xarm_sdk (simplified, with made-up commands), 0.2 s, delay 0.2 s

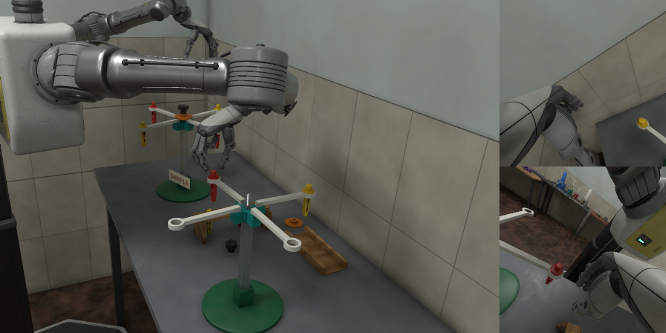R 376 -299 268, -5 -1 -100, -95 31 5, 26, tips 15 30 134, 26 72 135, 7 72 135, -11 43 71. L 659 230 432, 0 0 -100, -100 0 0, 104, tips 9 10 133, 25 -112 135, 7 -113 135, -11 -113 131. Base. Camera -200 -1175 705, 57 72 -39, 80 -60 5
right.set_servo_cartesian([376.4, -298.7, 268.2, 177.4, -1.3, -108.1])
right.set_gripper_position(212)
right.move_thumb(15.1, 29.7, 134.5)
right.move_index(25.9, 71.6, 135.3)
right.move_middle(7.1, 71.8, 135.2)
right.move_ring(-10.6, 43.4, 71.3)
left.set_servo_cartesian([659.1, 230.2, 431.6, 179.9, 0.1, -90.0])
left.set_gripper_position(850)
left.move_thumb(8.8, 9.9, 133.1)
left.move_index(24.9, -112.5, 134.8)
left.move_middle(6.5, -112.6, 135.3)
left.move_ring(-11.4, -113.2, 131.3)
base.move(0.0, 0.0, 0.0)

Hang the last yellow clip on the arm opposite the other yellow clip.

right.set_servo_cartesian([410.4, -233.4, 178.7, 179.5, -0.4, -125.7])
right.set_gripper_position(211)
right.move_thumb(15.4, 29.7, 134.5)
right.move_index(25.8, 71.7, 135.3)
right.move_middle(7.1, 71.9, 135.2)
right.move_ring(-10.6, 43.4, 71.4)
left.set_servo_cartesian([658.6, 230.5, 431.8, 179.9, 0.0, -90.0])
base.move(0.0, -0.2, 0.0)
